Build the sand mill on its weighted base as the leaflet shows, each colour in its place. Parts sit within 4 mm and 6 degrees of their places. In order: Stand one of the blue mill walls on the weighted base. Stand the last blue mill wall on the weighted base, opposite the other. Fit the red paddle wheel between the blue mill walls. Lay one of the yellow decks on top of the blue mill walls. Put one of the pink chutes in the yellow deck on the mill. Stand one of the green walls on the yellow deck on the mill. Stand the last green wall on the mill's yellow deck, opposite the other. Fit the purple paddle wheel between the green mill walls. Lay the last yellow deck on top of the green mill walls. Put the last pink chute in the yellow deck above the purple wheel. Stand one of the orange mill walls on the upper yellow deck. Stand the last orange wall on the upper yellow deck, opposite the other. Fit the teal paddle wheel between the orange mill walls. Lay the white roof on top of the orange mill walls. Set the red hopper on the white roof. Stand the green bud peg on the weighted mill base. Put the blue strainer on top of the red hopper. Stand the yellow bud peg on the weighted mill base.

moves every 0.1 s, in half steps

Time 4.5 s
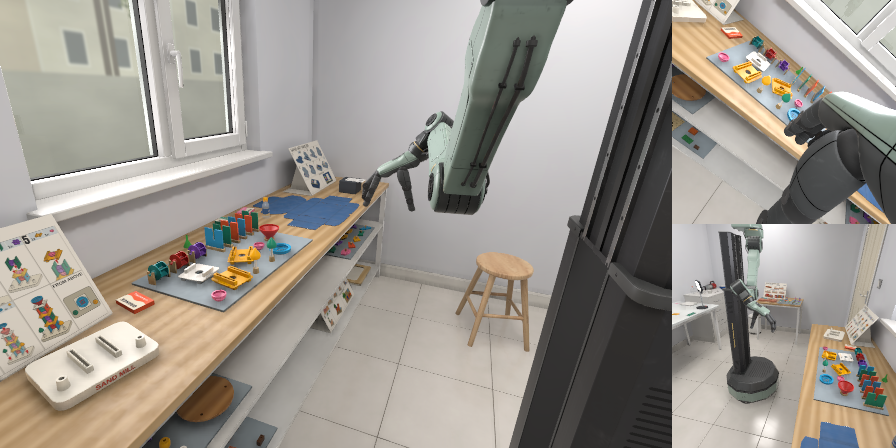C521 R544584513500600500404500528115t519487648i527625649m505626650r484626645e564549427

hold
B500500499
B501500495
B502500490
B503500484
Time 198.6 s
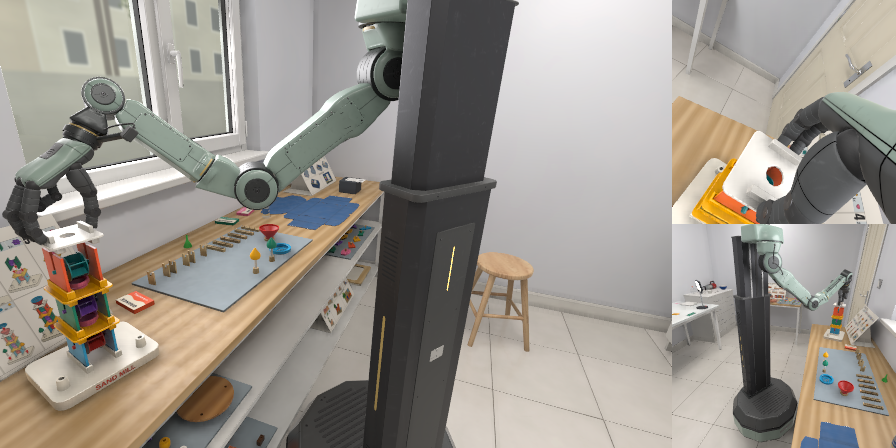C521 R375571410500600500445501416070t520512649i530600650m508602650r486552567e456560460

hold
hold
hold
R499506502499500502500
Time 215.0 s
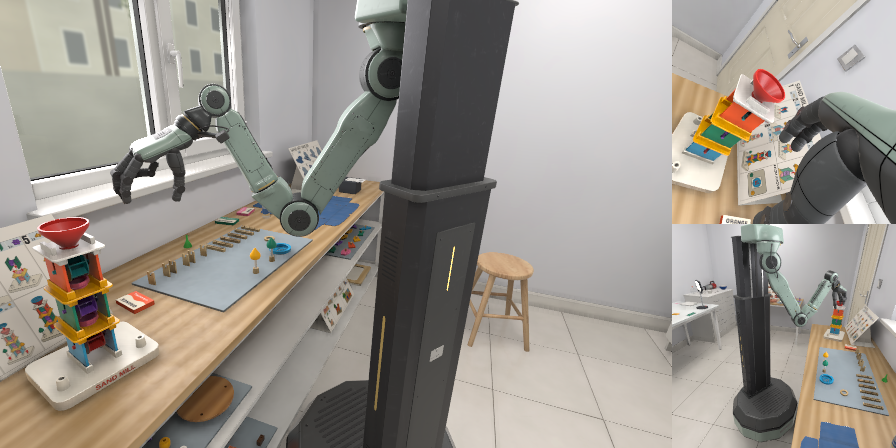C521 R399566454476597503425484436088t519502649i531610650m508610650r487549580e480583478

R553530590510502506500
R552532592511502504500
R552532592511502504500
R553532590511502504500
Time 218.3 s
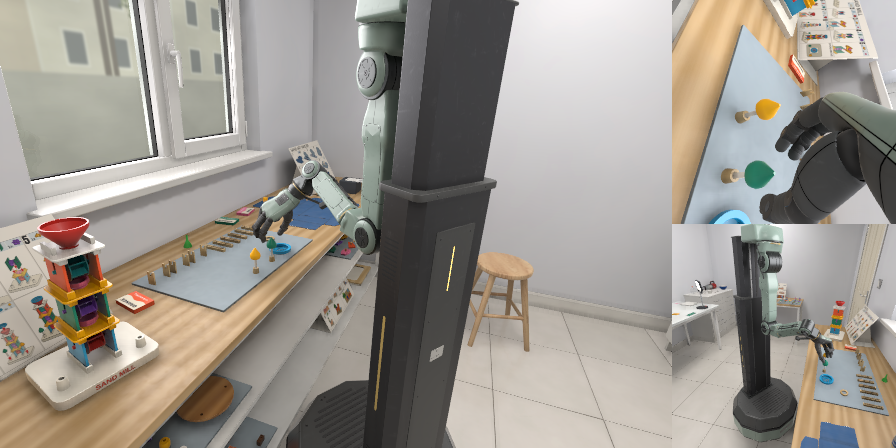C521 R449625543470590532427500432054t519520649i531593650m508594649r487549580e532597482

R500512500t500499500i500499500m500499500
R500520500t500505500i500497500m500498500r500500498
R500524500t500502500i500499500m500499500r500500501
R500526500t500503500m500498500r500499500
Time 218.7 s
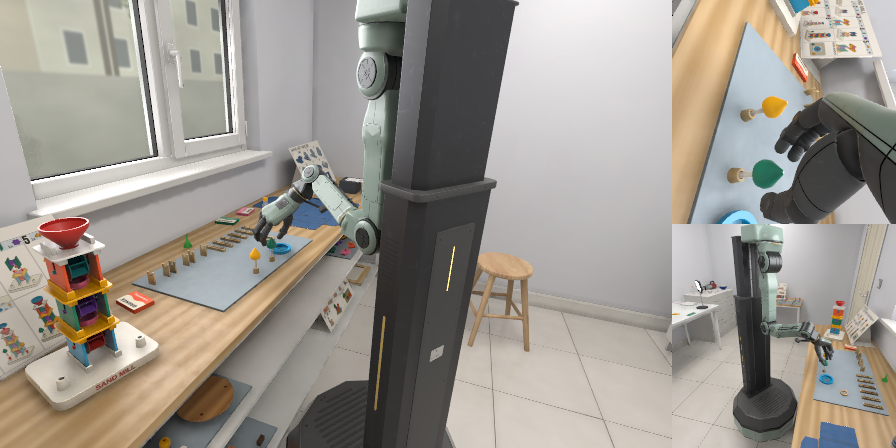C521 R449629543470590532427500432049t519522649i531590650m508591650r487549579e533597481

R500524500t500499500m500500501r500500501
R500522500
hold
R501504498m500500499
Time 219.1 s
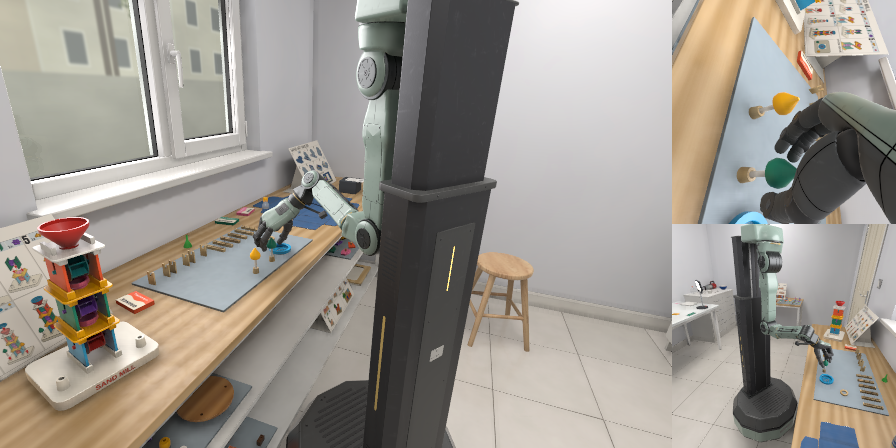C521 R449633543470590531427500432050t519521649i531590650m508591650r487548580e534597480

hold
Rt500501500
Rt500502500i500499500m500498500
Rt500505500i500496500m500496500
Rt500505500
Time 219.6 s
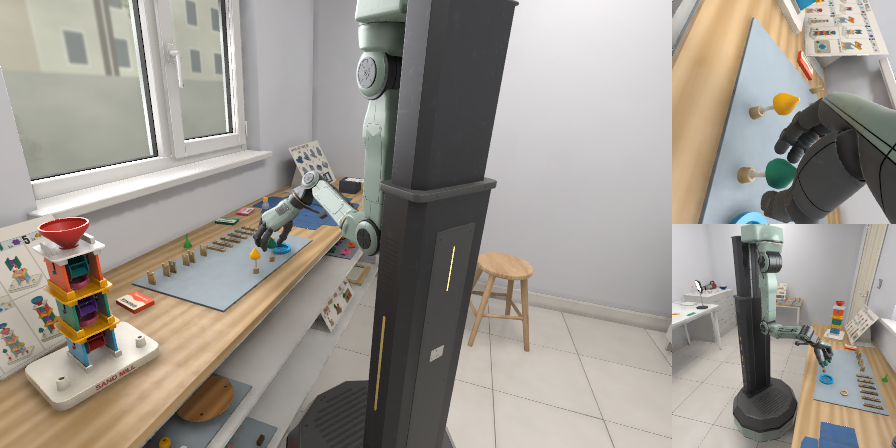C521 R449633542470590532427500432045t519524649i531588650m508588649r487548580e534597480

Rt500505500i500496500m500496500
Rt500504500i500496500m500496500
Rt500504500i500496500m500496500
Rt500504500i500496500m500496500
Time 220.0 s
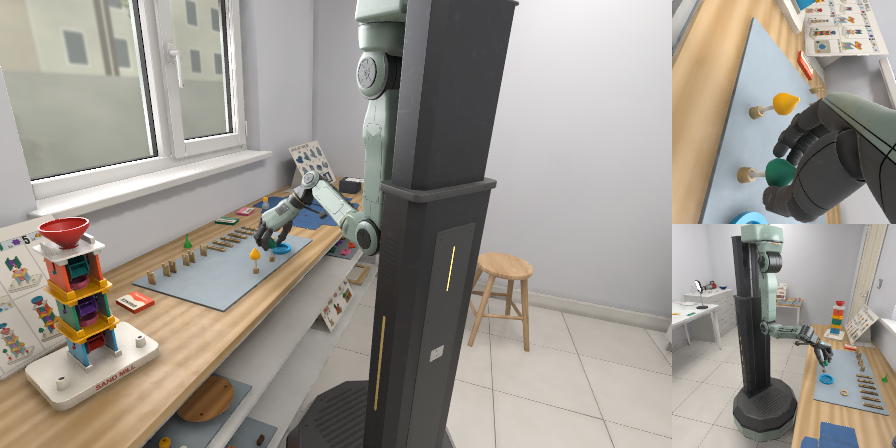C521 R449633542470590532427500432035t520529649i531583650m508583649r487548580e534597480

Rt500504500i500496500m500496500
Rt500505500i500496500m500496500
Rt500505500i500496500m500496500
Rt500499500i500501500m500496500
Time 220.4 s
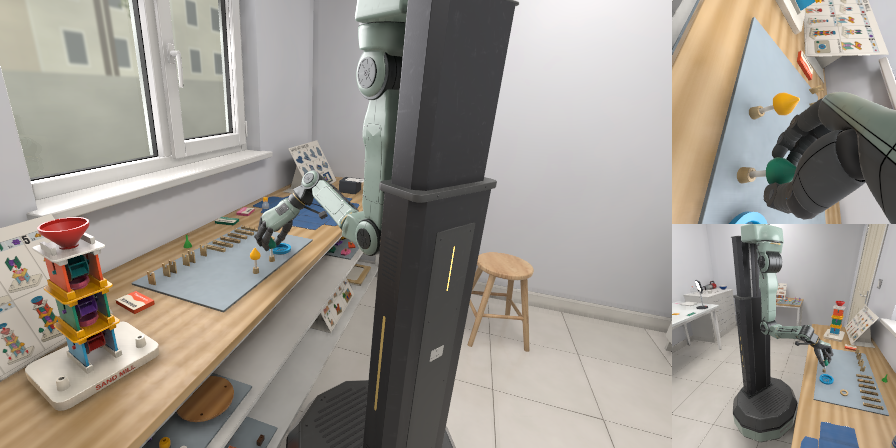C521 R449633542470590532427500432029t519531649i531580650m508580650r487548580e534597480

Rt500504499i500499500m500499500
R500498500t500507498i500498499r500500497
R500488500t500507498r500500496
R500476500t500505499m500498499
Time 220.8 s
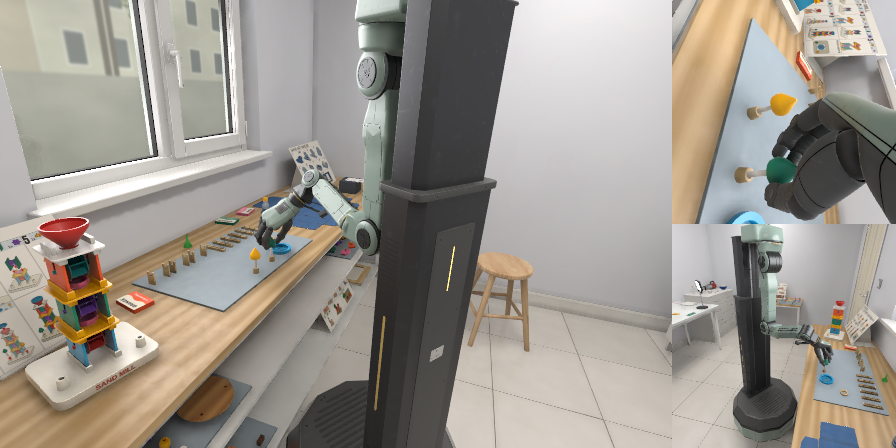C521 R449631542470590532427500432029t519532648i531581650m508580650r487549576e534597480

R500470500r500500497
R499468497i499497500r500501497
R501464482501502498500
R503460460499502497500
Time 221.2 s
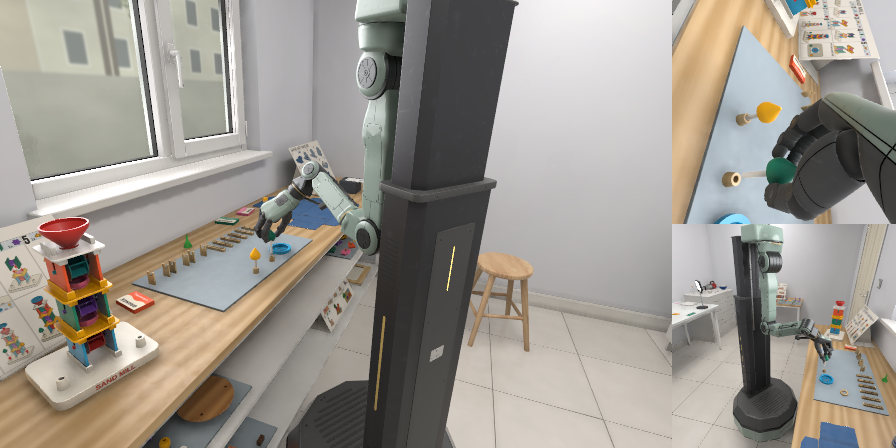C521 R449624540471590532426501433029t519532649i531581650m508580650r487549573e533597480

R502462431497502493500
R498468410498504492500t501505499
R489470405498506492500t501506499r500500499
R482470410497506493500i500497499m500497499
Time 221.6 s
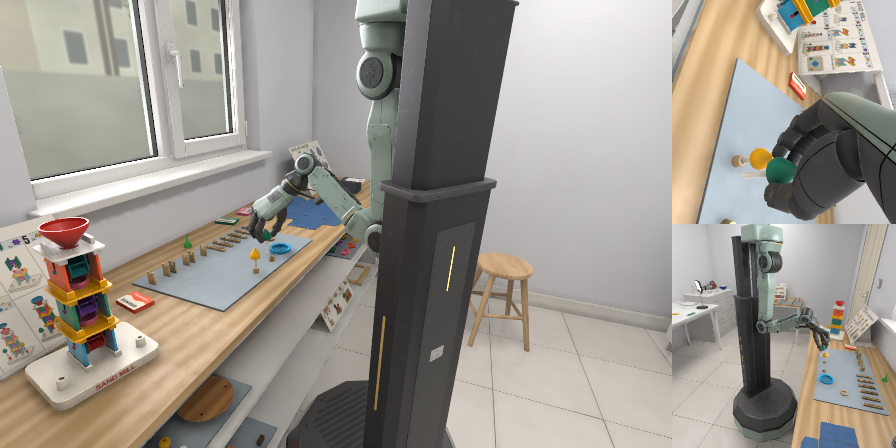C521 R448616521478592532424505436029t519532649i531581650m508580650r487549573e540596475

R476476416498504496500
R470484422498504499500r500501499
R467488422499504502500
R469492423499506502500
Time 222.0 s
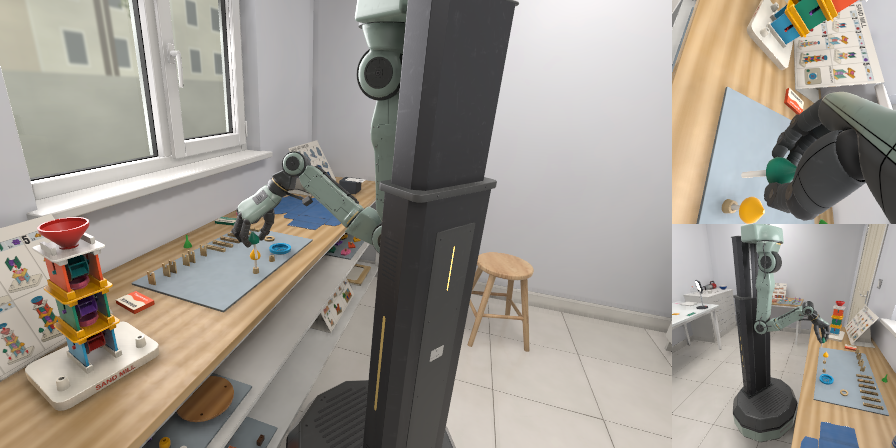C521 R442613503481592533421506439028t520532649i531580650m508580650r487550572e544596477

R469496423500506504500
R469500423500504504500
R471504424500506504500
R472504423500506504500
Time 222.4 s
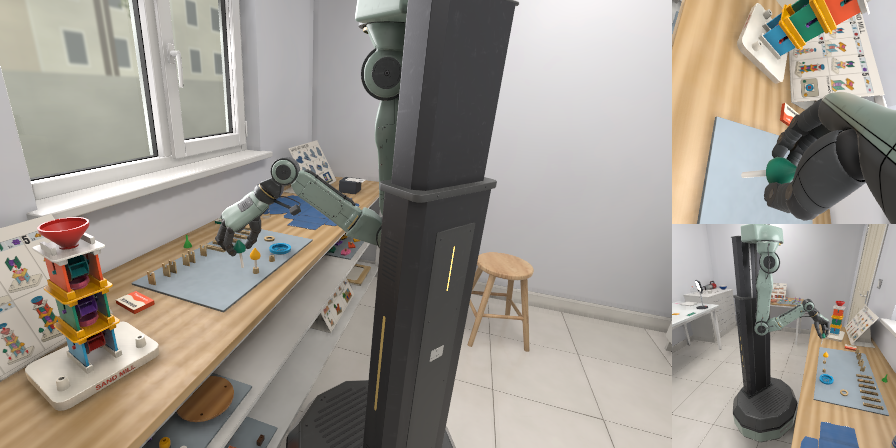C521 R436613486481592535418505443028t520532649i531580650m508580650r487550572e545596482

R473504421501506503500
R473502421501506503500
R470502417500506504500
R469502412500508504500
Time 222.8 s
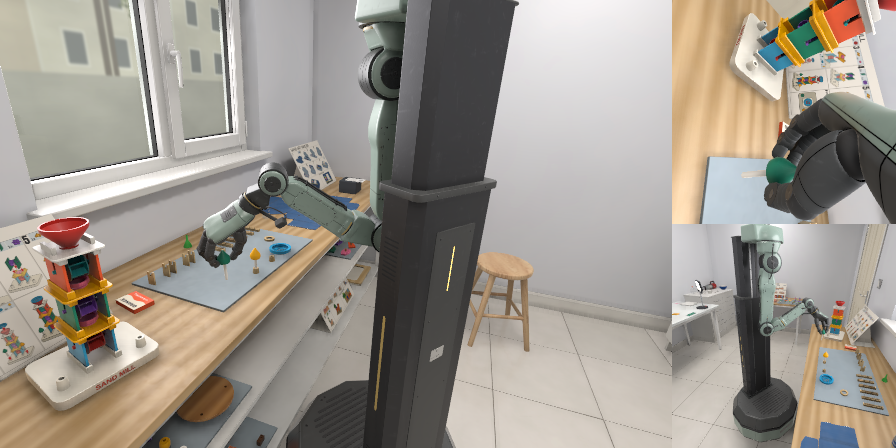C521 R429613468481591538415504448028t520532649i531580650m508580650r487550572e539597485

R467502406499508502500
R467500403499508502500
R463498401499508502500
R463498401499508502500
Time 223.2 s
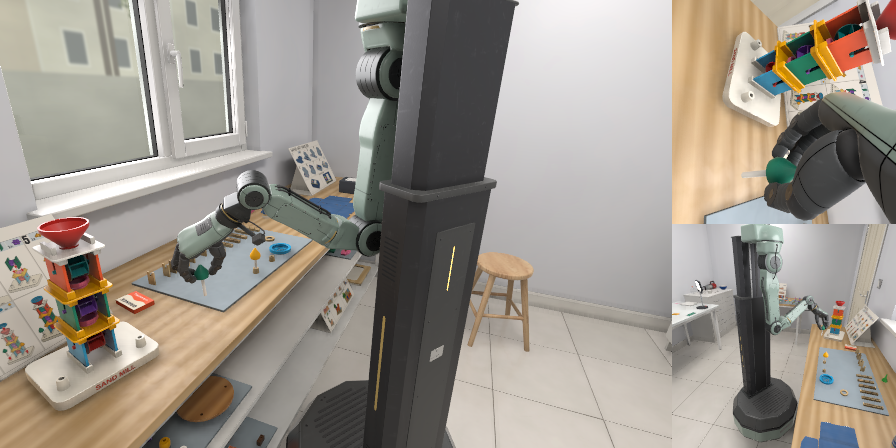C521 R421613446483590539411503454028t520532649i531580650m508580650r487550572e526597480

R462498400501508503500
R461498402501508503500
R458498403499508502500
R458500403499506502500
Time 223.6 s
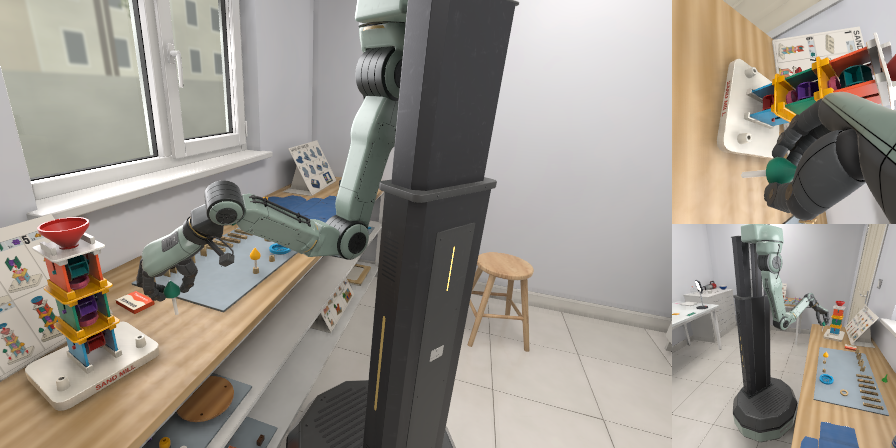C521 R412613425484590542408502461028t520532649i531580650m508580650r487550572e511594467

R457500404499506502500
R454502405499508502500
R450504408501508503500
R447504413501506503500
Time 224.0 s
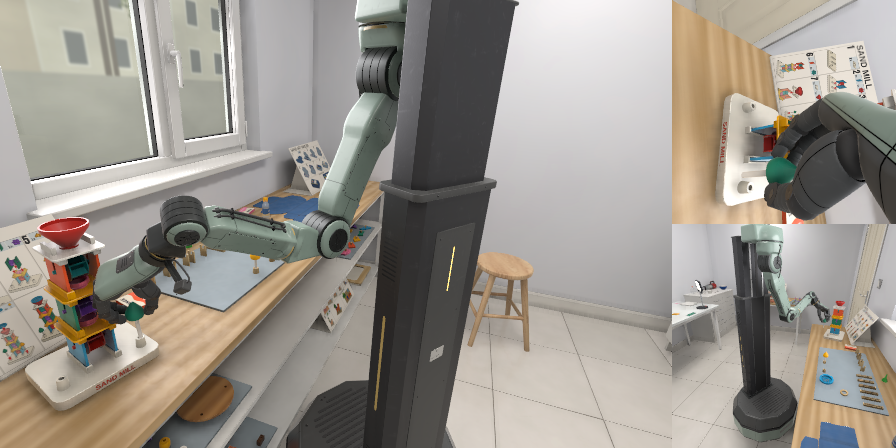C521 R402614404486589544406502467028t520532649i531580650m508580650r487550572e498586452

R446506419499506502500
R446506431498506503500
R445506439498506503500
R443506455499508502500
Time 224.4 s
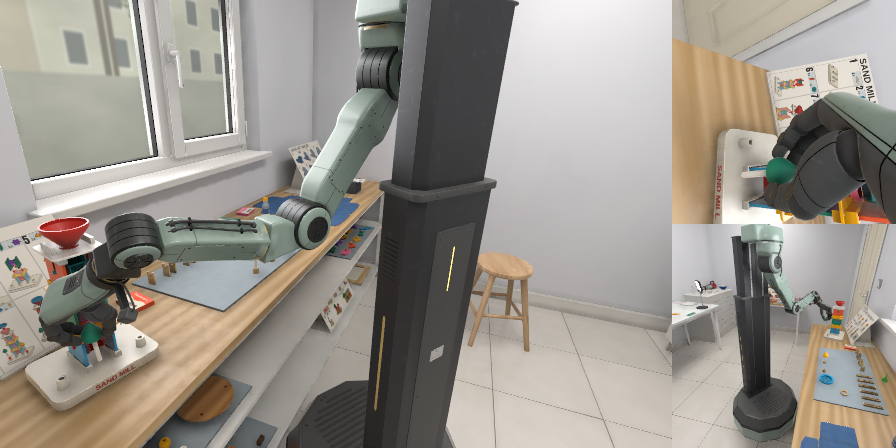C521 R390615389488588545404501472028t520532649i531580650m508580650r487550572e486574437

R439504470497508501500
R437504481496506502500
R439508496495506501500
R443514510495506501500
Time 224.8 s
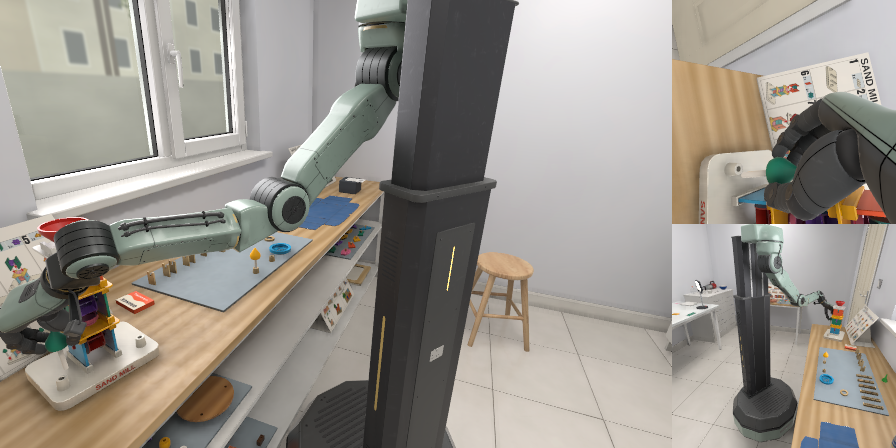C521 R377617385491589545402501478028t520532649i531580650m508580650r487550572e475561430

R459520515495504501500
R481526512
R496522507
hold
